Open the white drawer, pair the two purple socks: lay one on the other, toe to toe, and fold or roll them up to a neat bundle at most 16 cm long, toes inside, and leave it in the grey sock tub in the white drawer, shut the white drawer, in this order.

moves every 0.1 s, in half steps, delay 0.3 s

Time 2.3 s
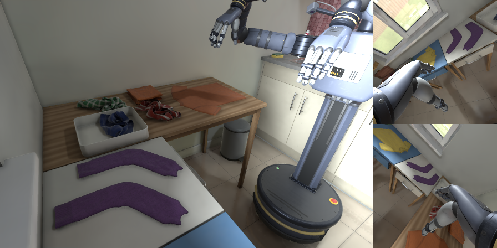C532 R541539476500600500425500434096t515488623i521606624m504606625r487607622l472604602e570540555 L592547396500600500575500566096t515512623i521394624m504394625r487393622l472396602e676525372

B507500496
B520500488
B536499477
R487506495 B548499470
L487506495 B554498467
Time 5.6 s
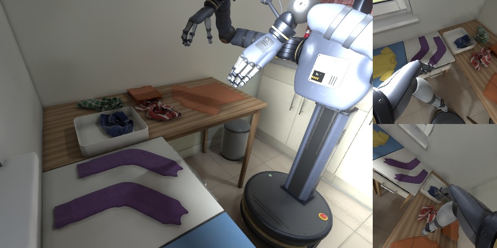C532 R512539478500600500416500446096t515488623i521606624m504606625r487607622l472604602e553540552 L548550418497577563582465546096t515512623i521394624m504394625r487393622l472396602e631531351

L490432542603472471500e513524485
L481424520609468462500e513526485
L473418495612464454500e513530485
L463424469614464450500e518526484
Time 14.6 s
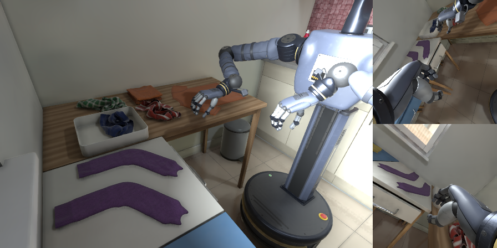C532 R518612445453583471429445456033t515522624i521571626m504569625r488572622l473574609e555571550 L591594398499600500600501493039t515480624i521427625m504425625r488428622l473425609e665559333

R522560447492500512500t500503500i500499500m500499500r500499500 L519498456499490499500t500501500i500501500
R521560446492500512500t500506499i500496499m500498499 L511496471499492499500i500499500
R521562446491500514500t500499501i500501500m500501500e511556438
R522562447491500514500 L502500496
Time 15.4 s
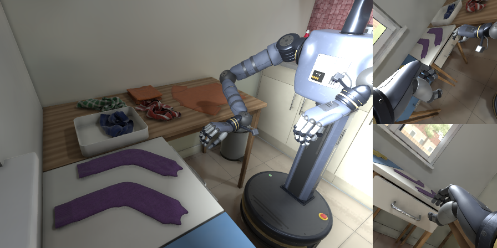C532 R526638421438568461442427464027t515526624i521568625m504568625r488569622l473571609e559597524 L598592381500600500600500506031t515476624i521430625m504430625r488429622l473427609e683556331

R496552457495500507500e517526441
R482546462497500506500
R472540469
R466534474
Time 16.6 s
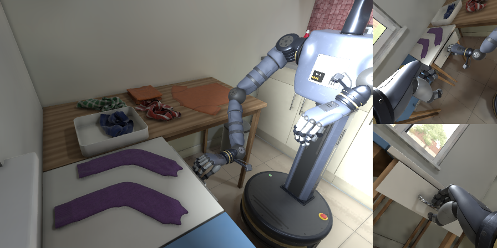C532 R518661402433560457449420468028t515526625i521568625m504568625r488569622l473571609e567608499 L598592382500600500600500506031t515476624i521430625m504430625r488429622l473427609e683556331

hold
Rt500506500i500496500m500496500r500495500l500495500
hold
Ri500496500m500496500r500495500l500495500
Rt500505500i500496500m500496500r500495500l500495500
Rt500504500i500496500m500496500r500495500l500495500
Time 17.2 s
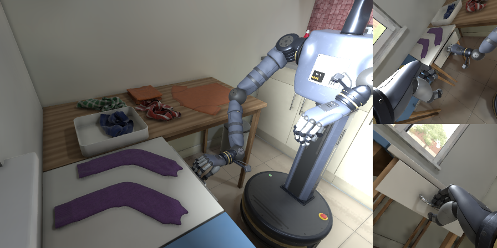C532 R517662402433560457449420468026t515526625i521567625m504568625r488568622l473570609e567609497 L598592382500600500600500506031t515476624i521430625m504430625r488429622l473427609e683556331

Rt500505500i500496500m500496500r500495500l500495500
Rt500505500i500496500m500496500r500499500l500495500
Rt500505500i500496500m500496500l500495500
Rt500505500i500495500m500495500l500495500
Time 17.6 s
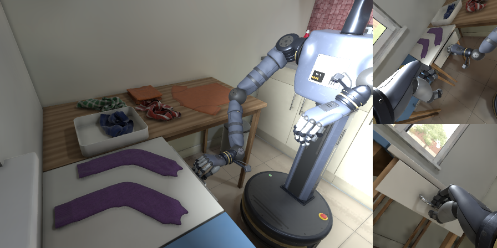C532 R517661402433560457449420468012t515534625i521561625m504562625r488561622l472562609e567609497 L598592382500600500600500506031t515476624i521430625m504430625r488429622l473427609e683556331

Rt500505500i500501500m500501500l500495500
Rt500503499i500498499m500499499r500498499l500498500
Rt501515494i499491497m500496498r500497499
Rt503526487i499483494m500491496r500496498l501499499
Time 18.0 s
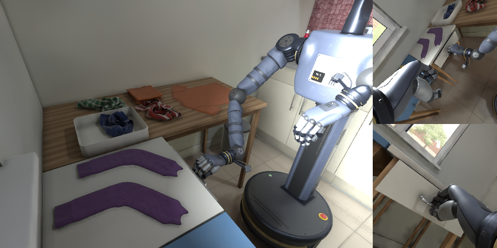C532 R517661402433560457449420468004t515539625i521559626m504558626r487561622l472556609e567609497 L598592381500600500600500506031t515476624i521430625m504430625r488429622l473427609e683556331

Rt504531483i499481492m501489496r501495498l501498499
R504498502m501491496l501497499
R508498503i499482492m501491496
R517496509
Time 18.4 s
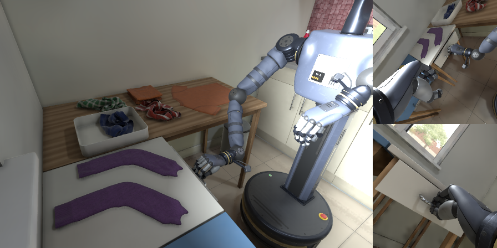C532 R517662401433561458449420467000t516542624i521557625m504558625r487560622l472556609e567609497 L598592381500600500600500506031t515476624i521430625m504430625r488429622l473427609e683556331

R528496515
R543496523499500496500e499502528 L503498503
R557496532500500494500e498502540
R570496541503500492500e501504551
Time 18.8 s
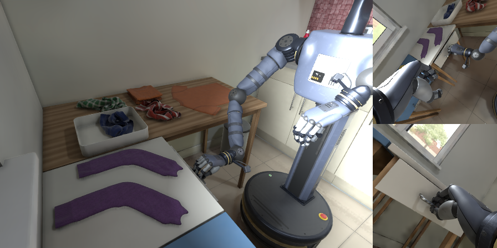C532 R517662402432561458449420467000t516544623i523557625m505556625r488560621l473557609e567609498 L597593381500600500600500506031t515476624i521430625m504430625r488429622l473427609e683556331

R581496548503500489500e504506558
R588496552505500487500e509506560
R594494555506500486500e510506558
R598494557506500483500e512504557
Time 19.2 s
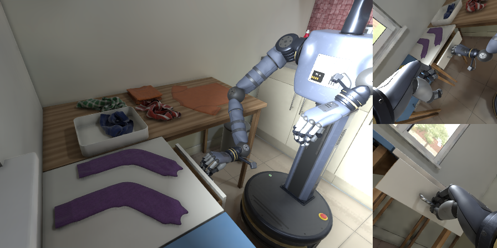C532 R528662409435565460446424465000t516544623i523557625m505556625r488560621l473557609e567609508 L597593381500600500600500506031t515476624i521430625m504430625r488429622l473427609e683556331

R599494558506498483500e515504554
R598494557506498483500e518504549
R595494554506500483500e519506542
R590496551506500486500t502528485i497482492l501495499e520506536
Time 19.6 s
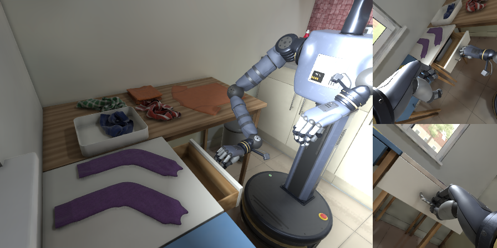C532 R546662420442573465438432461000t516544623i523556625m505556625r488560621l473557609e569610519 L597593381500600500600500506031t515476624i521430625m504430625r488429622l473427609e683556331

R581496548505500487500e518506532
R568494538503500489500
R554496529500500492500
R540496520500500494500
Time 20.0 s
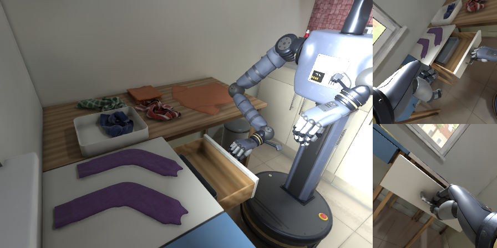C532 R561662430448580469433440457000t516544623i523556625m505556625r488560621l473557609e572611525 L597593381500600500600500506031t515476624i521430625m504430625r488429622l473427609e683556331

R531496513
R520496507
hold
Rt503527486i495482491r500495498l502494498
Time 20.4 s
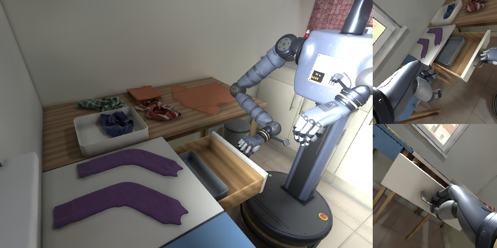C532 R572662436452583472430445455000t516544623i524556625m505555625r488560621l473557610e575612529 L597593381500600500600500506031t515476624i521430625m504430625r488429622l473427609e683556331

hold
hold
Rt502514494i503490496m500497498r500498499l502497499
Rt501500500i505500500m500501500r500501500l501500500
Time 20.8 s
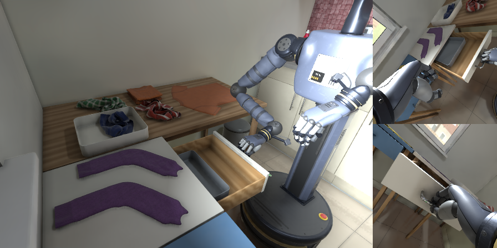C532 R572662437452583472430445455000t516544623i522556625m505555625r488560621l472557610e575612529 L597593381500600500600500506031t515476624i521430625m504430625r488429622l473427609e683556331

Rt501499500i505502501m500502500r500502500l501502500
Rt500497500i502502500m500503500r501503500l500503500
R507496502497500497500t500497500i501502500m500503500r501503500l501503500
Rt500489500i500506499m500506499r501505500l500508500
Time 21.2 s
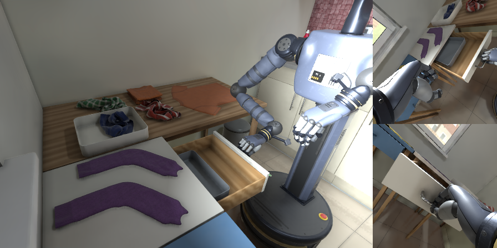C532 R572662437452583472430445455000t516543623i520558625m505557625r487561621l472557610e576612530 L597592382500600500600500506031t515476624i521430625m504430625r488429622l473427609e683556331

R504498502t499488501i500508499m500508499r500506499l501509500
Rt499489501i500508499m500508499r499507500
Ri500504500m500505500r499502500l500504500
Ri500499500m500499500r499498500
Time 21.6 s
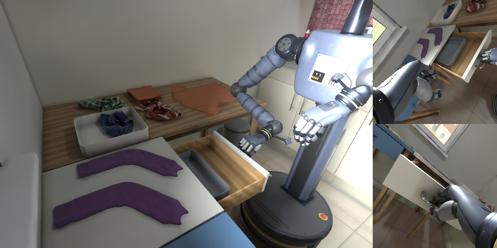C532 R573662437454584471429445455012t516537623i522564625m504564625r488566622l473563610e576612530 L598592382500600500600500506031t515476624i521430625m504430625r488429622l473427609e683556331

R500496500t500498500
R504490502i500497500
R510480505
R512468508501500499500
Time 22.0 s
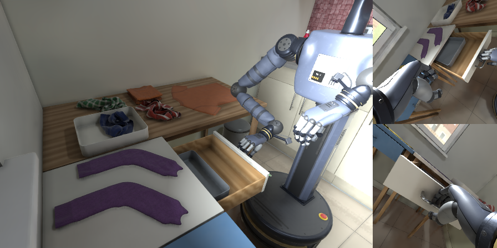C532 R574662437454584471429445456026t515529624i521569625m504569625r487569621l473569610e576612530 L598592382500600500600500506031t515476624i521430625m504430625r488429622l473427609e683556331

R511450509505500493500e485486508
R507434507508500488500e477480507
R490424504511500482500e469474504
R469422499514500477500e460466501
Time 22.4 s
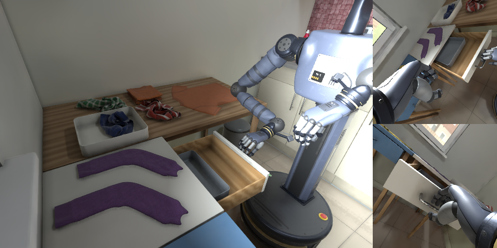C532 R575657438454584471429446455024t515527624i521566625m504567625r487567621l473569610e576612531 L598592382500600500600500506031t515476624i521430625m504430625r488429622l473427609e683556331

R449426495515500475500e453456499
R434434493517500477500e448446499
R420442492517500477500e443438500 L499500501
R411448492515500475500
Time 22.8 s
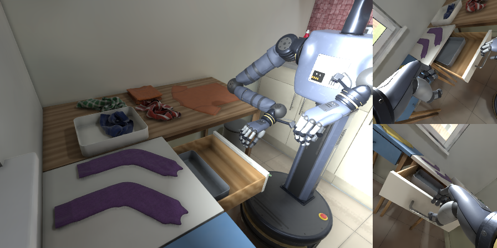C532 R572641439467592479422461451024t515527624i521566625m504567625r487567621l473569610e567604532 L598592382500600500600500506031t515476624i521430625m504430625r488429622l473427609e683556331

R408452492515500475500 L494504511500502500500
R408452492514498477500 L488506522500506500500
R408452492514498477500 L481512536500510500500
R408454492512500478500 L474516548500512500500
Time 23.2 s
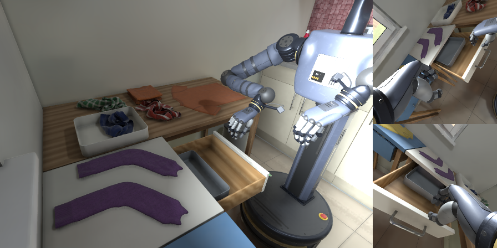C532 R558630438482598489417479448024t515527624i521566625m504567625r487567621l473569610e558594532 L597592382500600500600500506031t515476624i521430625m504430625r488429622l473427609e683556331

R406460492511500482500 L469520558500512500500
R403466491509500486500e477462481 L467522562500514500500
R398474493 L466522564500516500500
R396482492 L467522562501516501500
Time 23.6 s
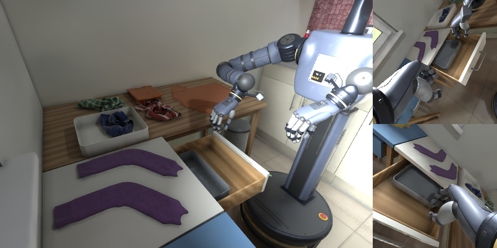C532 R539620436499600499416499446024t515527624i521566625m504567625r487567621l473569610e551583530 L594595389500600500600500499031t515476624i521430625m504430625r488429622l473427609e675558332

R396488492497498503500 L467520562501514501500
R396490492495498507500 L467520562500514500500e434514528
R403494494495500507500 L466522564500514500500e435510530
R420496495495500507500 L466520564500514500500
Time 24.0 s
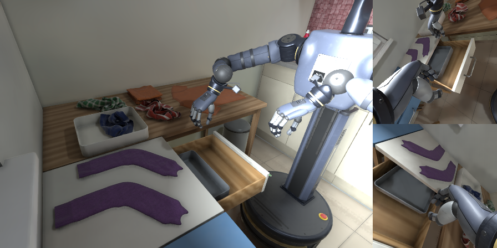C532 R517614435505600503416506446024t515527624i521566625m504567625r487567621l473569610e547577526 L586600402500600500599500488031t515476624i521430625m504430625r488429622l473427609e660563335

R441498497 L467520562501514501500
R460498498498500504500 L467520562501516501500
R477498499 L467522562500516500500
L467522562500514500500
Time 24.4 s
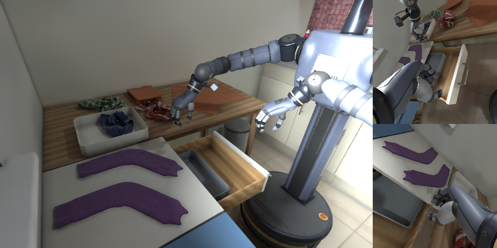C532 R496612433502600501416502445024t515527624i521566625m504567625r487567621l473569610e545575521 L579604416500600500598500478031t515476624i521430625m504430625r488429622l473427609e645566342

L469520561501514501500
L474516554501512501500
L480512540500510500500
L486508526500506500500
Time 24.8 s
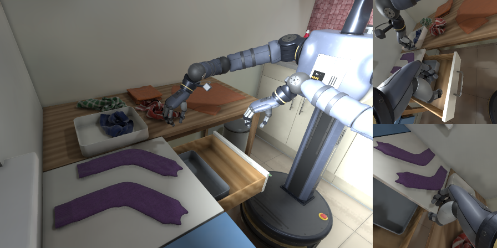C532 R490612433500600500416500445024t515527624i521566625m504567625r487567621l473569610e545574519 L571609431500600500594500466031t515476624i521430625m504430625r488429622l473427609e632570353

L492506515
L497502506500502503500e497496500
L500500500
L501498499500500500500
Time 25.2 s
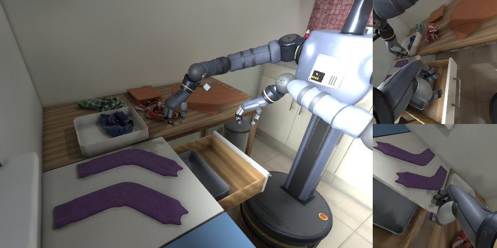C532 R491612433500600500416500445024t515527624i521566625m504567625r487567621l473569610e545574519 L567612439501600500592500460031t515476624i521430625m504430625r488429622l473427609e627572358

hold
hold
L500500500 B502500500
B509500500
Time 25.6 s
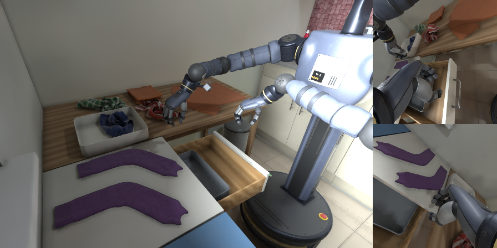C532 R491612433500600500416500445024t515527624i521566625m504567625r487567621l473569610e545574519 L567612439500600500591500460031t515476624i521430625m504430625r488429622l473427609e627571358

B520500499
B531500497
R493506495500500500500 B540500494
B548499493
